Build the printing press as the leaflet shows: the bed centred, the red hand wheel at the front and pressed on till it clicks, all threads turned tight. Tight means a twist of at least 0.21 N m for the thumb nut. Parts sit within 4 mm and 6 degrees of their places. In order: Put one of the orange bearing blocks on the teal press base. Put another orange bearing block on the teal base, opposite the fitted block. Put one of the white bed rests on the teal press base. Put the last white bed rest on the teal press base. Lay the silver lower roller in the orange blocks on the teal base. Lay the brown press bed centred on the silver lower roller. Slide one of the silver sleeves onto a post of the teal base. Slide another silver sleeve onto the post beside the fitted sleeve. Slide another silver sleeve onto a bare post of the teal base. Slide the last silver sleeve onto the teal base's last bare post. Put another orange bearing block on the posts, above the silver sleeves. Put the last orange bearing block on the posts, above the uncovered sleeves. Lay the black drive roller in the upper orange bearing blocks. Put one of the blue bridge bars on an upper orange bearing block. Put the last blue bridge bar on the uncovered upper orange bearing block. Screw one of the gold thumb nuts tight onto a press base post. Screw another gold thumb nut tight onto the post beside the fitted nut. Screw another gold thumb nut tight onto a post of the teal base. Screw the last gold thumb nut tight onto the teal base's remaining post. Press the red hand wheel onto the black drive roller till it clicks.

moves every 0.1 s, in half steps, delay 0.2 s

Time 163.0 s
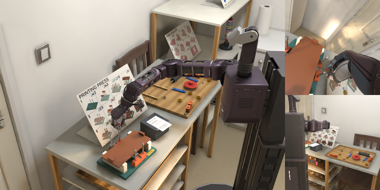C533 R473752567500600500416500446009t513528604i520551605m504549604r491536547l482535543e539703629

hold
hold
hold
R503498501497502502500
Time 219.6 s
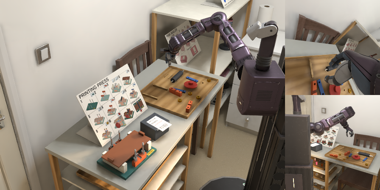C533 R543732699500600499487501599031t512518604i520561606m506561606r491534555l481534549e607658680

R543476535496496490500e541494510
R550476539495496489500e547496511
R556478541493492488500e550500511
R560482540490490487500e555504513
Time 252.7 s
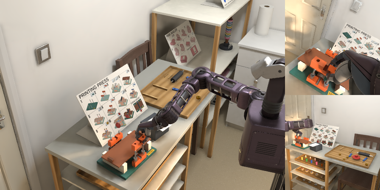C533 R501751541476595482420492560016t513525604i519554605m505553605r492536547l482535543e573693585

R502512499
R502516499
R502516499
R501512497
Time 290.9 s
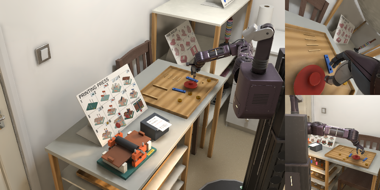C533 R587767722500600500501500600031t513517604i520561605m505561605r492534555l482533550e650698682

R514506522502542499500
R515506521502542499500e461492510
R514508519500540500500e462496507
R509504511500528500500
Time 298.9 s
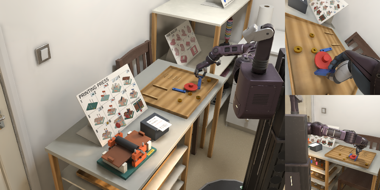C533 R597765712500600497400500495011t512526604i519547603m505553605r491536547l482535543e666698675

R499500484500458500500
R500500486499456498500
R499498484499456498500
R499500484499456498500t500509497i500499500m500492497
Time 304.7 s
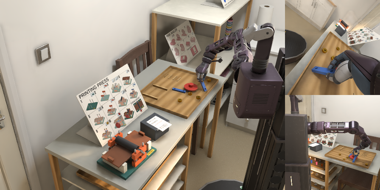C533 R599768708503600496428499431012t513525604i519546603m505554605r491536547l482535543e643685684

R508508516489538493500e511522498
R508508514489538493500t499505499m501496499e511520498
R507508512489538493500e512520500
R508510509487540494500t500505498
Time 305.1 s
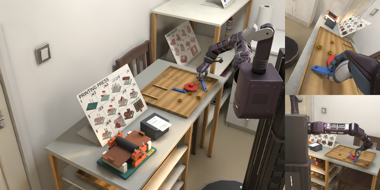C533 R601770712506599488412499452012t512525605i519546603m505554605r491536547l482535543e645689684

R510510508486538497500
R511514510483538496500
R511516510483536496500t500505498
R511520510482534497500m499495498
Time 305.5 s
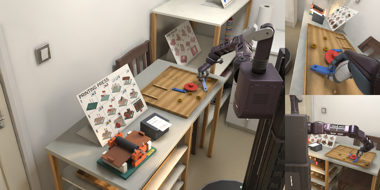C533 R603772714505597477403499476012t512526604i519546603m506554605r491536547l482535543e648693683

R511520510483530499500
R510520508486524500500e506554494
R507520507488518500500e514574484
R504522507489514502500t501506499e510590478
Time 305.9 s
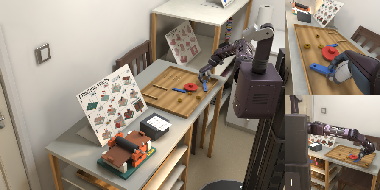C533 R605775715501594466400500496012t512526604i519546603m505554605r491536547l482535543e649699682

R503526505488514500500t501503499i500503500m500497498e493590478
R500520500490510499500t501496500i501513502m500504498r500500502l500498502e486562485
R498510497t500494500i501517502m500505498r500499503l500499502
Rt500493500m501506499r500498506l501498505
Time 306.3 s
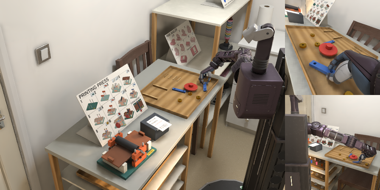C533 R607779717497591459400499507012t512526604i519546603m505554605r491536547l482535543e650713679

Ri500505500m500504501l501499502
Rt500497501r500500503l500500501
Rm500501502r500500503l500500501
R498496497504500500500r500500502
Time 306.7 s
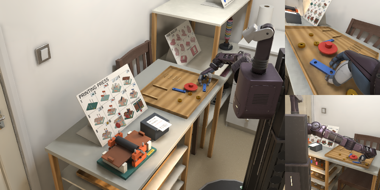C533 R606781717496590457400500509029t513519604i520562605m505560604r491534552l482533547e650717678

R500492496510500501500
R500486496521500499500i500500501r500500501l500500501
R500480493531500497500l500500501
R499474491539500495500l501500501
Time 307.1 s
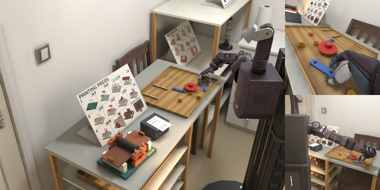C533 R606781717496591459400500509031t512518605i520561605m505561606r491534554l482533548e652716678

R499472491542502495500l501500501
R499476494540500496500
R499480494534500498500l500500501
R497486495523500500500
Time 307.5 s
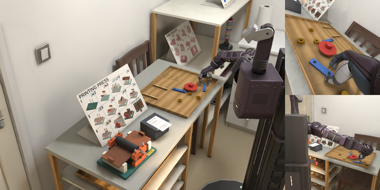C533 R607777717499598481400501509031t512518605i520561606m505561606r491534555l482533549e664710674

R497490495514500500500
R498494497509500499500
hold
hold
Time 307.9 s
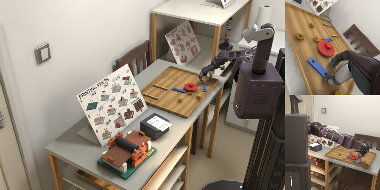C533 R607774717499600499400499510031t512518605i520561606m505561606r491534555l482533550e671705671

hold
hold
R499502498500504500500
R498506501499508498500
R499510503499512498500
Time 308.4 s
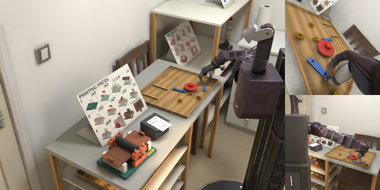C533 R607774717500600501400500510031t512518605i520561606m505561606r491534555l482533550e671705671

R498512504498512501500
R499510503498510501500
R498510501500508500500
R499516498
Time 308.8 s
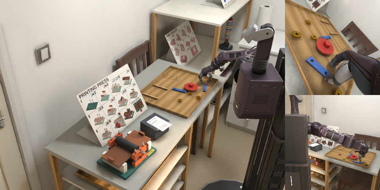C533 R607776718500600500401500517031t512518605i520561606m505561606r491534555l482533550e671705671

R499528498
R499530498
R497524499t500506500i500494500m500494500
R498514497
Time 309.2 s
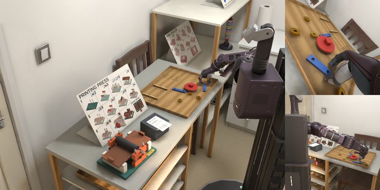C533 R607780718500600500402500520031t512518605i520561606m505561606r491534555l482533550e670706671

R499508498t500506500i500493500m500494500
R499504498t500505500i500495500m500495500
Rt500505499i500496499m500497499
Rt501512497i499494498m500494498r500500498l501500498
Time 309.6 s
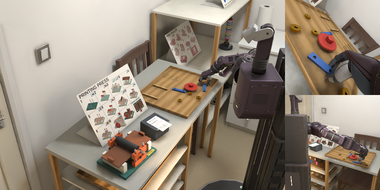C533 R607782718500600500402500520019t513523605i520555606m505555606r491534555l482533550e669709671

Rt501517494i499492497m500493496
Rr500500497
Rl501500498
Rm499494498r500500498
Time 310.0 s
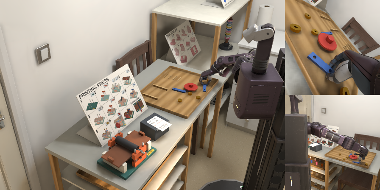C533 R607783718500600500402500520015t513525604i520553605m506553605r491534554l482533548e669709671

Rr500500498l500500498
Rr500500498l500500498
R498496497
R498484497r500500498l500500498
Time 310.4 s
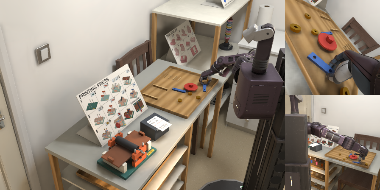C533 R607783718500600500402500520015t513525604i520552605m505553605r492534551l482533546e669709671

R499464498
R499440498
R499430498t502515495m500493497r500501498l500501499
R498432497
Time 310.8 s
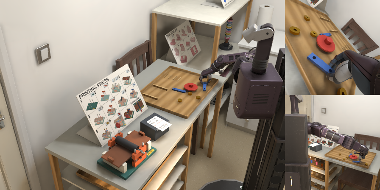C533 R607779718500600500402500519015t512525604i520553605m505553605r492534549l482533544e670707671

R498448497
R497464499
R497480499
hold
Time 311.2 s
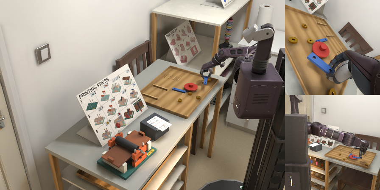C533 R607767718500600500402500519015t513525604i520553605m506553605r492534548l482534543e673700671

hold
R499498498
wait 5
R496500498
hold
hold
hold
R495484496
R490468487500502500500
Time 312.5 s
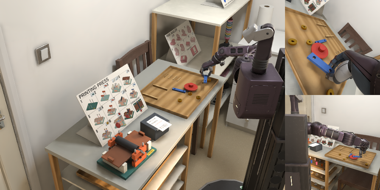C533 R606766718500600500402500519015t513525604i520553605m506553605r492534548l482534543e673699671

R471456464500504500500
R450456439498506501500
R434470421498506501500
R428486411498506501500
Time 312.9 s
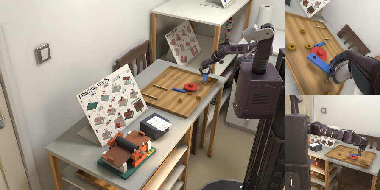C533 R603760714500600500402500521015t513525604i520553605m506553605r492534548l482534543e674695670

R425496406498506501500
R423500402497508499500e455470526
R421504400496508500500e465512524
R424504404497508502500
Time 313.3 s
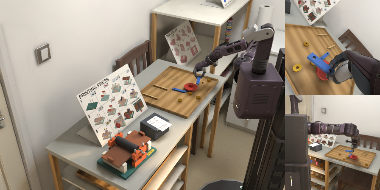C533 R590757698500600499403500525015t513525604i520553605m506553605r492534548l482534543e670683673

R425502406498508501500
R423500407498508501500
R423500407498508501500
R423502407498508501500
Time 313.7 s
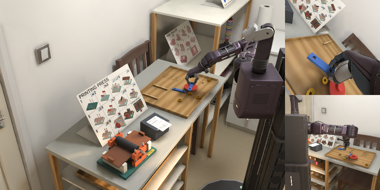C533 R576758679500600498405500530015t513525604i520553605m506553605r492534548l482534543e662688677

R426502407498508501500
R426502407498508501500
R427504409498508501500
R431506411500508500500
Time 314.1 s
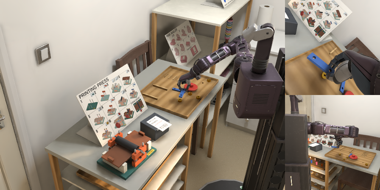C533 R562758662499600497406500535015t513525604i520553605m506553605r492534548l482534543e645693684

R440506422500506500500
R451508436500504500500
R466508457
R480506472
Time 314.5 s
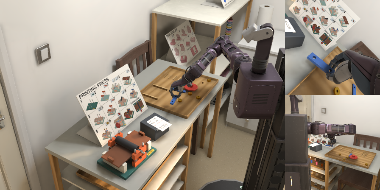C533 R549759646498600497408499539015t513525604i520553605m506553605r492534548l482534543e619694685

R492502486
hold
hold
hold
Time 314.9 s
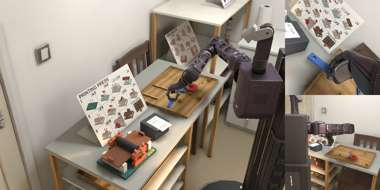C533 R546760641498600497408499540015t513525604i520553605m506553605r492534548l482534543e609695683

hold
hold
R502500499
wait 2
R501498497
hold
B501499500
B509498500
B523496499
B533494499
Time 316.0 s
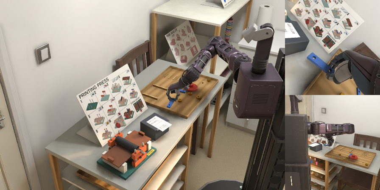C533 R546760641498600497408499540015t513525604i520553605m506553605r492534548l482534543e609695684

B532494499
B519497500
hold
hold
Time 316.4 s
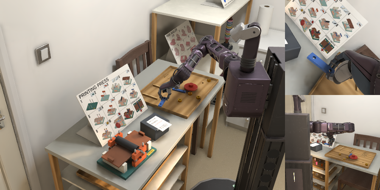C533 R531761645499600497408500540015t513525604i520553605m506553605r492534548l482534543e597695686

hold
R497502499500502500500
hold
hold
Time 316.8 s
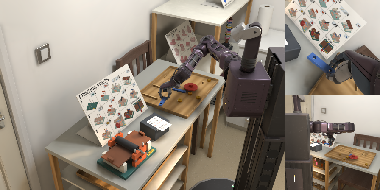C533 R534760644498600497408499540015t513525604i520553605m506553605r492534548l482534543e597695686

hold
R493494485
R480492472
R459488450500502500500
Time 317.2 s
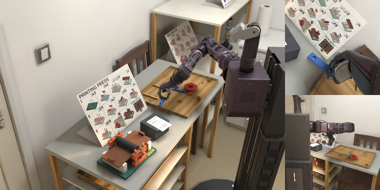C533 R533760644498600497409499541015t513525604i520553605m506553605r492534548l482534543e597695686

R442486430500506500500
R433484415500506500500e384492450
R430484407500506500500
R428484408498508501500
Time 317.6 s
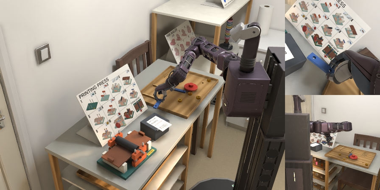C533 R525758634498600497410499543015t513525604i520553605m506553605r492534548l482534543e585696682

R428484408498508501500
R429484410498508501500
R429482410501506502500
R429484410501508502500e415420383
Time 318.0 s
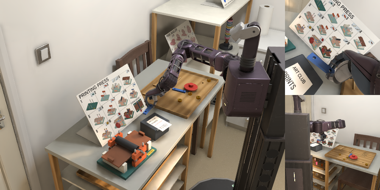C533 R512756616498600496412500547015t513525604i520553605m506553605r492534548l482534543e563694669

R429484410499508503500
R427480409499508503500
R430484407498506501500
R429484410499506503500
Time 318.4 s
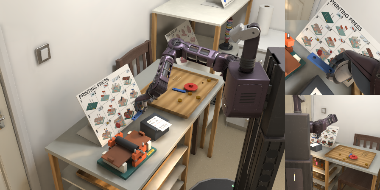C533 R498753599497600497414499552015t513525604i520553605m506553605r492534548l482534543e547683648

R429486410499508503500e467510394
R431488409499508503500
R434492414499506503500
R445502426499504503500
